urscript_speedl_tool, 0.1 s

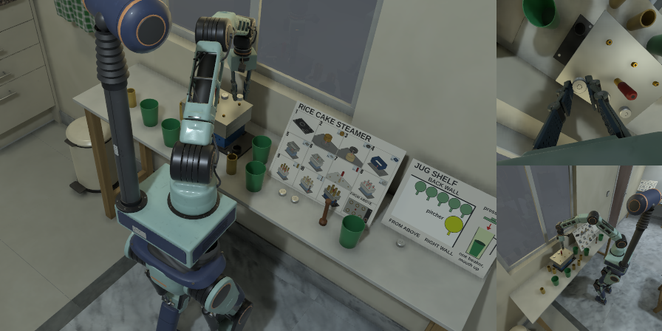R 40 1106 1557, 0 100 -1, -97 0 -26, 27. Base. Camera 1308, 4 69 72, 100 -6 0

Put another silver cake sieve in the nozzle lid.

speedl(in_tool([0.002, -0.001, 0.061, 0.00, 0.00, 0.00]), a=5)
rq_move(255)
set_base([0.000, 0.000, 0.00])
